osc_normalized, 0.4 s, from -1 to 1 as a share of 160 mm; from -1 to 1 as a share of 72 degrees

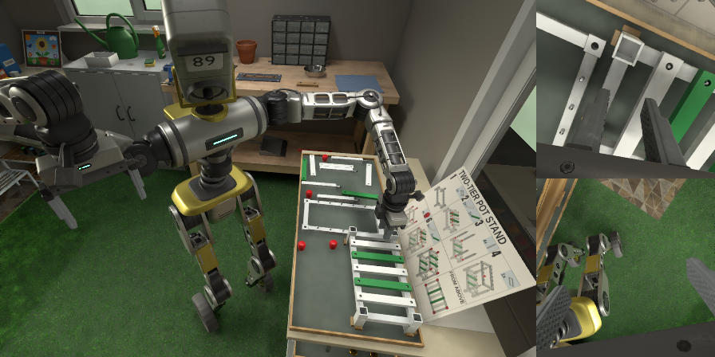R 247 -319 474, 0 0 -100, 0 -100 0, 110. L 469 354 115, 3 5 -100, 83 -56 0, 31. Base. Camera 709 -291 844, -61 45 -66, 60 80 -1

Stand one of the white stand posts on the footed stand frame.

[0.000, 0.000, 0.000, 0.000, 0.000, 0.000, -1.00, -0.489, 0.375, 0.036, 0.126, -0.029, 0.507, 1.00, 0.000, 0.000, 0.000]
